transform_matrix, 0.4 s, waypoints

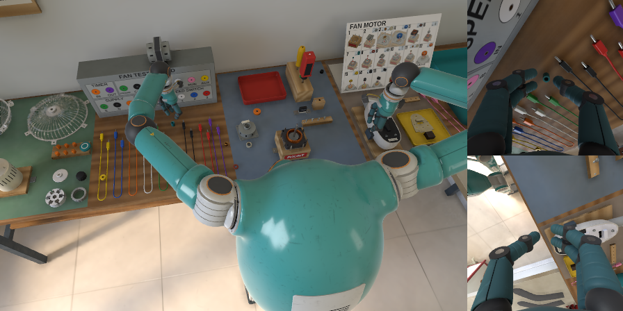R 321 -347 203, 0 0 -100, 94 -33 0, 16, tips 0 -17 145, 12 17 147, -12 16 147. L 603 369 62, -1 -1 -100, -77 -64 2, 25, tips 0 22 146, 12 -21 147, -12 -20 147. Base. Camera -254 233 1068, 52 -7 -85, -15 -99 -1
right matrix: 0.332 0.943 0.005 0.321 0.943 -0.332 0.003 -0.347 0.004 0.004 -1.000 0.203; gripper: 0.016; thumb: 0.000 -0.017 0.145; index: 0.012 0.017 0.147; middle: -0.012 0.016 0.147
left matrix: 0.637 -0.771 -0.011 0.603 -0.771 -0.637 -0.015 0.369 0.004 0.018 -1.000 0.062; gripper: 0.025; thumb: 0.000 0.022 0.146; index: 0.012 -0.021 0.147; middle: -0.012 -0.020 0.147
base: 0.000 0.000 0.000

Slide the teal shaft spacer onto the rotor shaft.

right matrix: 0.332 0.943 0.005 0.321 0.943 -0.332 0.007 -0.347 0.008 0.002 -1.000 0.203; gripper: 0.018; thumb: 0.000 -0.018 0.145; middle: -0.012 0.017 0.147
left matrix: 0.637 -0.771 -0.010 0.594 -0.771 -0.637 -0.015 0.376 0.005 0.017 -1.000 0.053; gripper: 0.022; thumb: 0.000 0.020 0.145; index: 0.012 -0.019 0.146; middle: -0.012 -0.019 0.146
